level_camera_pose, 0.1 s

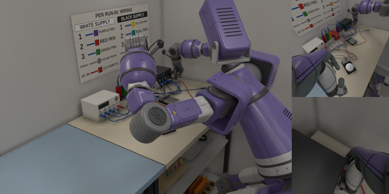R 153 633 1729, -31 92 -23, 58 37 73, 0, tips 10 37 104, 19 55 108, 6 45 63, -10 43 56. L 20 403 1002, 42 90 -9, 33 -24 -91, 15, tips 17 -26 107, 17 -68 108, 6 -44 74, -10 -40 66. Base. Camera 1456, -2 40 92, 100 5 0
R538658682469592477558537573000t500500500i500500500m500500500r500500500 L505601500542590491533476409015t500500500i500500500m500500500r500500500 B500500500

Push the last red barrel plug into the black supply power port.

R536658682469592477557538573000t510519489i505482486 L505601501542590491533475409015
